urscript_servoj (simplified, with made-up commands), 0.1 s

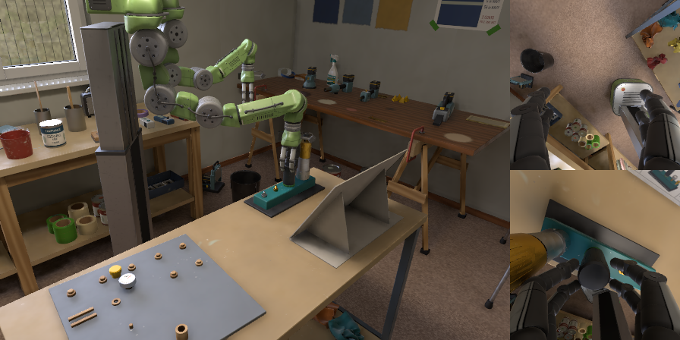R joints -6 7 52 43 134 129 -109, 568 -147 135, 0 0 -100, -36 -93 0, 44, tips 19 -30 147, 18 30 146, -18 30 147, -18 -30 147. L joints 38 -11 75 54 106 163 158, 416 457 232, 0 0 -100, 0 -100 0, 126, tips 18 74 147, 18 -74 147, -18 -74 147, -18 74 147. Torso joints 813. Base. Camera 360 -1446 751, 5 90 -44, 100 -4 2
right: servoj([-0.1039, 0.1182, 0.9114, 0.7590, 2.3347, 2.2429, -1.9049])
right: rq_move(165)
right: set_thumb([0.019, -0.030, 0.147])
right: set_index([0.018, 0.030, 0.146])
right: set_middle([-0.018, 0.030, 0.147])
right: set_ring([-0.018, -0.030, 0.147])
left: servoj([0.6611, -0.1882, 1.3112, 0.9355, 1.8543, 2.8530, 2.7635])
left: rq_move(0)
left: set_thumb([0.018, 0.074, 0.147])
left: set_index([0.018, -0.074, 0.147])
left: set_middle([-0.018, -0.074, 0.147])
left: set_ring([-0.018, 0.074, 0.147])
set_torso([0.813])
set_base([0.000, 0.000, 0.0000])

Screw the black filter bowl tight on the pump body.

right: servoj([-0.1035, 0.1190, 0.9092, 0.7590, 2.3361, 2.2397, -1.9097])
